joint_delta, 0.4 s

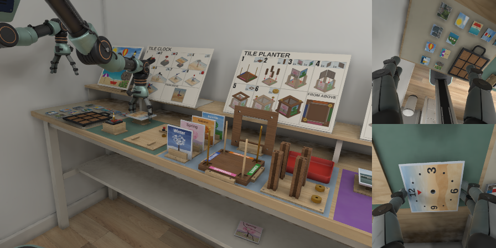R joints 35 7 47 6 -82 -75, 585 -307 866, 0 0 -100, 33 94 0, 103, tips 0 -62 147, 12 58 147, -12 58 147. L joints 44 -9 63 -7 -107 94, 625 161 1045, 0 0 -100, 0 -100 0, 126, tips 0 75 145, 12 -74 147, -12 -74 147. Torso joints 872. Base. Camera -519 -833 1207, 92 24 -31, 26 -96 4

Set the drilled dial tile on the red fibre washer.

R437503652509414473484t500519501i500484501m500485501 L498500504500498500500 B500500500
